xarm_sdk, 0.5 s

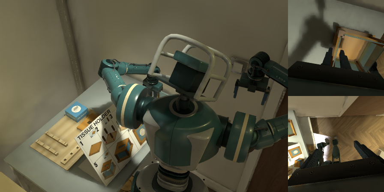R 361 -209 1132, 0 0 -100, 0 -100 0, 110. L 500 311 830, 0 0 -100, -23 -97 0, 24. Base. Camera -733 -196 2117, 66 30 -69, 39 -92 -3
right.set_servo_cartesian([360.6, -208.6, 1132.3, -180.0, 0.0, 0.0])
right.set_gripper_position(850)
left.set_servo_cartesian([500.2, 310.5, 830.3, -180.0, 0.3, -13.5])
left.set_gripper_position(183)
base.move(0.0, 0.0, 0.0)

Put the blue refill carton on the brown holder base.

right.set_servo_cartesian([360.6, -208.7, 1132.4, -180.0, 0.0, 0.0])
left.set_servo_cartesian([499.9, 311.2, 847.3, -180.0, 0.2, -13.5])
left.set_gripper_position(184)
base.move(-0.2, 0.0, 0.0)
